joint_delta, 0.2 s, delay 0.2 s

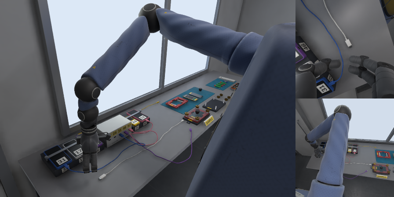R joints 104 4 -122 109 -55 2 46, 617 133 74, 3 5 -100, -83 55 1, 20, tips 0 -22 159, 15 20 160, -15 20 160. Torso joints 740. Base. Camera 39 439 707, 59 -68 -44, -74 -67 4

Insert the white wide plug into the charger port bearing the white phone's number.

R516510476535530493352501t500500500i500500500m500501500 T501 B500500500
